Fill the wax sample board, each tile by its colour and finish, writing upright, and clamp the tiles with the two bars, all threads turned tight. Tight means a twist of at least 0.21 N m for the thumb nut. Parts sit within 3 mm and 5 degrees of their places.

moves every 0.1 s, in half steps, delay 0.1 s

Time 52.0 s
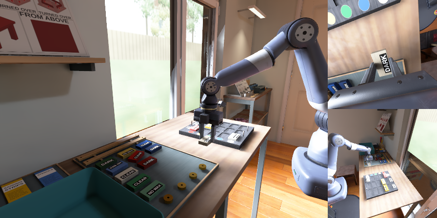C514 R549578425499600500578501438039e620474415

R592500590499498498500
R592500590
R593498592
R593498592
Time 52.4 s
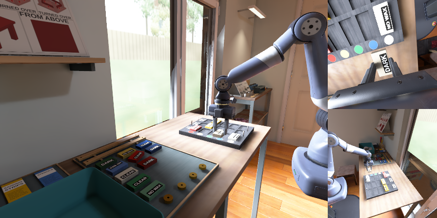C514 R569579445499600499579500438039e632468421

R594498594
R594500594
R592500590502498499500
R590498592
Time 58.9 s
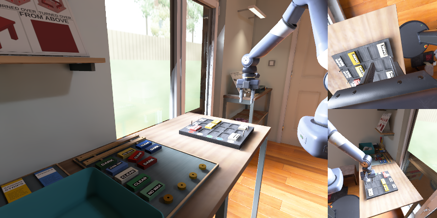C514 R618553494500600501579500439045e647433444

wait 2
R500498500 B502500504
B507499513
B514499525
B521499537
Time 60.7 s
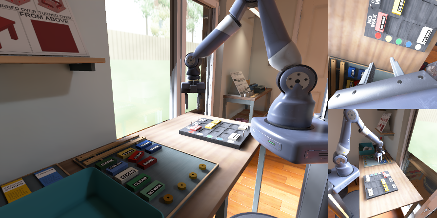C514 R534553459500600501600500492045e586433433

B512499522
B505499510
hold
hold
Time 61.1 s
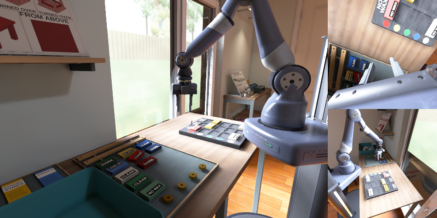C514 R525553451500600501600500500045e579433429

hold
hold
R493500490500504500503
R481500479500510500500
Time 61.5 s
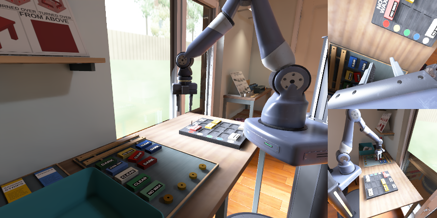C514 R525553451500600500600500500045e579433429

R464500459500518500500
R449502440500524500500
R433514422500532500500
R423530411500536500500
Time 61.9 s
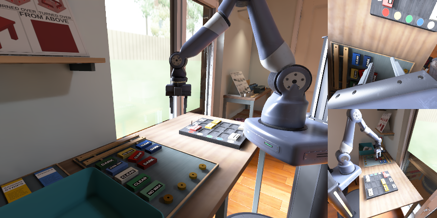C514 R516554441500600501599500484048e574434426

R419550407498538501500
R420564409499538503500
R427574416499536503500
R436574427498532501500
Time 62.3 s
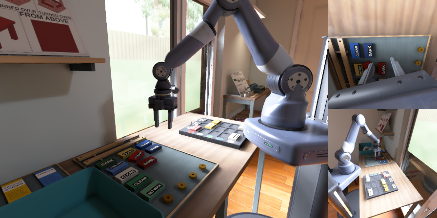C514 R498565421500600501590500457048e559444418

R445572438498526501500
R456564450499522503500
R468554461499516503500
R477544472498512501500
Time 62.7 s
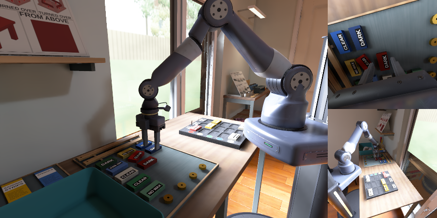C514 R487581408500600501581500441048e545458411

R485530484498508501500
R494518494
R499508498
R500502500
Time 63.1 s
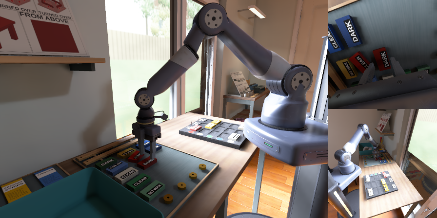C514 R484587405500600500578500437048e541464409

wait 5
R503498501
hold
hold
R503510501
R503520501
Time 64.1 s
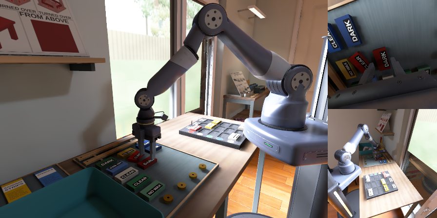C514 R484587405500600500578500437048e540465408

R501524502
R501522502
R503518501
R502510499
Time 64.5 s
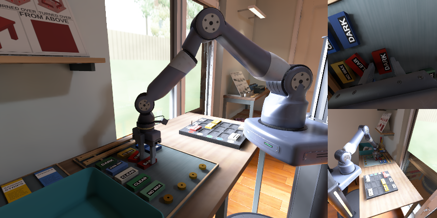C514 R484592405500600500578500437048e538468408

hold
hold
R501498502500502500482
hold
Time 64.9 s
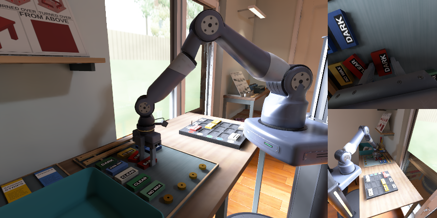C514 R484594404500600500578500437048e538469408

hold
hold
hold
hold
R504490502
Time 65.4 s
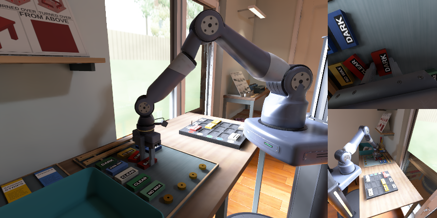C514 R484594405500600500577500437039e538469408

R505478504
R513460516
R525446531
R541442557
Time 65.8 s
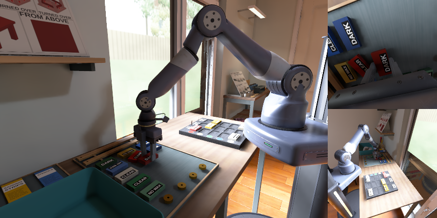C514 R486588407500600500577500437039e540466409

R556452576500498500500
R570468593
R574486600
R577494605
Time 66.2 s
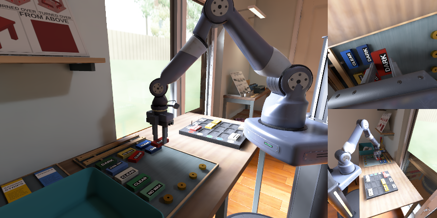C514 R499579424500600500578500437039e549454418

R579498604
R578498602
R576500603502498499500
R575500601
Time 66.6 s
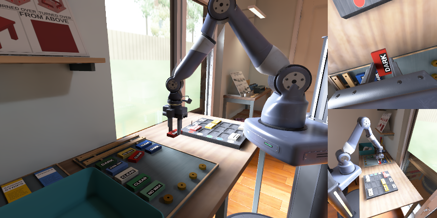C514 R515579447500600499578500437039e557448432

R576500603
R576498603
R575498601
R576498603500498500500
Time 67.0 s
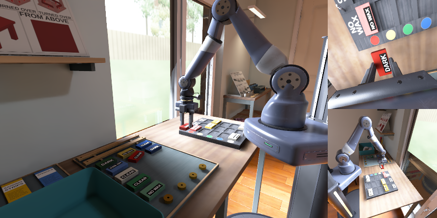C514 R534579472500600500578500438039e568446449

R577500605
R577500605
R575500601
R577498605
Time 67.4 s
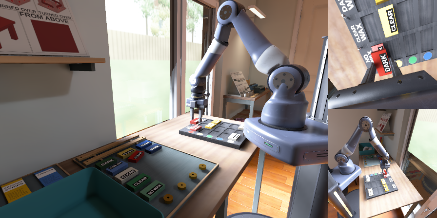C514 R551579495499600499579500439039e579447462

R573500598
R566500591
R559502581502498499500
R552510569
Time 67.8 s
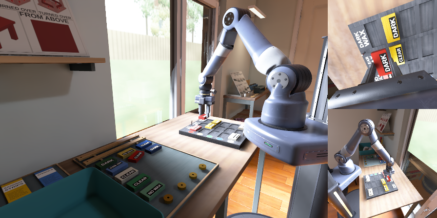C514 R564579513499600499579500439039e586450470

R544520560
R531528544
R523532532
R515528519
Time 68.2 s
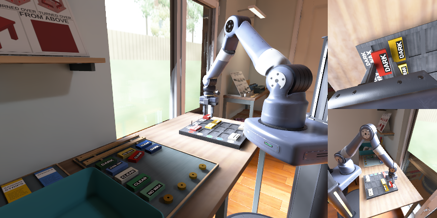C514 R573584525500600500579500439039e591455478

R507518507
R502510503
hold
hold
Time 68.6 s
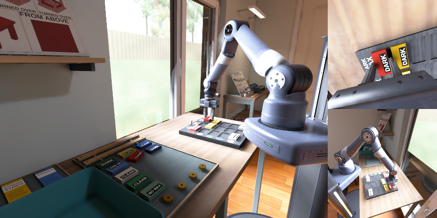C514 R574588528500600500579500439039e592459482

hold
hold
hold
R497500495
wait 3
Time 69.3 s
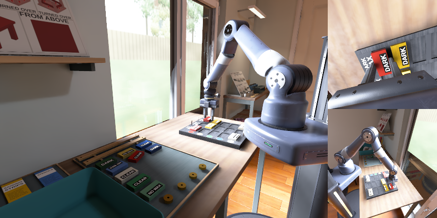C514 R574588527500600500579500439039e591460482

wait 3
R500502500
R500506500
R500506500
R500504500502500499500
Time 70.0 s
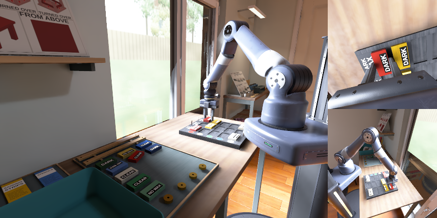C514 R574589527500600500579500439039e591460482

R501506497
R501506497
R502506499
R500504500
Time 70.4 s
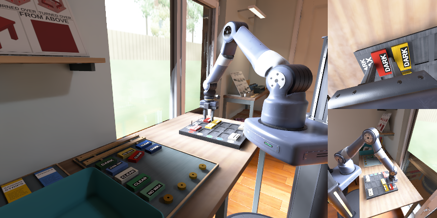C514 R574590527500600501579500439039e591461483

hold
hold
hold
R501500497500502500510
R501500497500502500506
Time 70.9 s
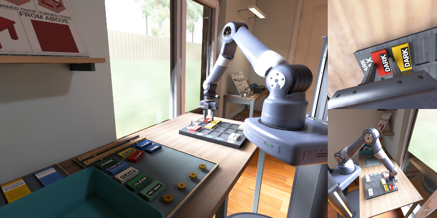C514 R574591527500600500579500439039e591461483

R501500497500500500500
hold
R500498500
hold
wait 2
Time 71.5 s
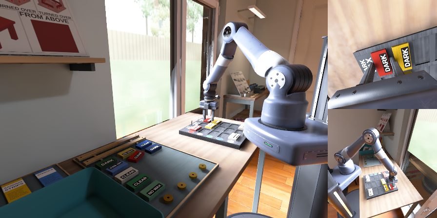C514 R574591527500600500579500439045e591462483

R501492497
R498480497
R489466486
R476456470500498500500
R455460448500496500500
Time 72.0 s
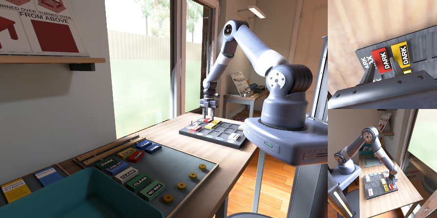C514 R572586525500600500579500439045e590456479

R435474430500494500500
R421488415500492500500
R416496407500492500503
R411498400500492500500
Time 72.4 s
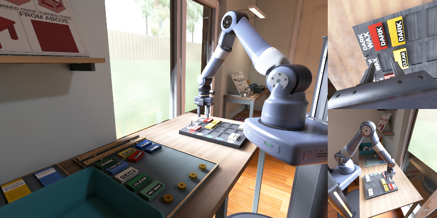C514 R560581512500600501582500442045e584452471

R411500400498492501500
R412500402498492501500
R411498403498492501500
R415498405498494501500
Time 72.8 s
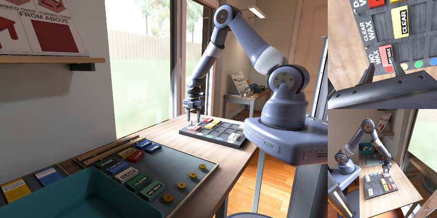C514 R541581491501600501585500447048e572450459

R415500405501494502500
R412500405501492502500
R412500405498492501500
R414500404498492501500
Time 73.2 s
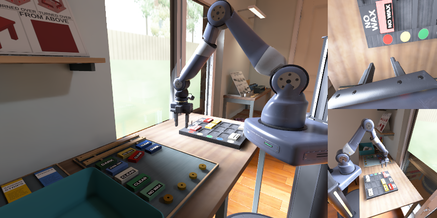C514 R521581470500600501588500452048e561450446

R412500405498492501500
R413498406498492501500
R412498405498492501500
R414498404498494501500
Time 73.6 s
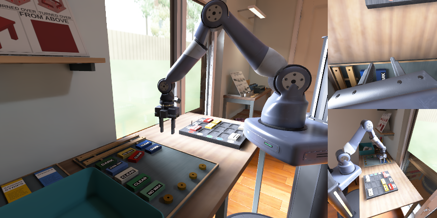C514 R502581449500600501590500457048e551454434

R417500409498494501500
R420500414499492503500
R432500425501494502500
R440502434500496500500
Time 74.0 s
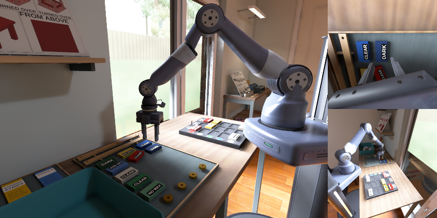C514 R484581429500600500593500462048e543462422

R451510446498496501500
R462520460498496501500
R474526471
R484526479
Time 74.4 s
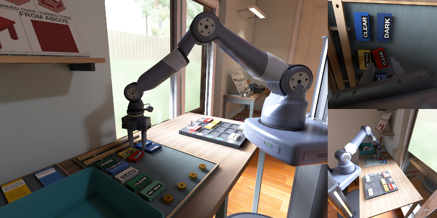C514 R472583416500600500594500465048e537470415

R492518491
R498510497
hold
R503500501500498500500
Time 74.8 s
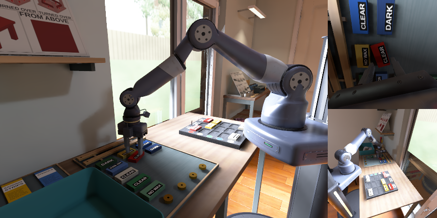C514 R470588413500600500594500465048e535475413

R501500502
hold
hold
hold
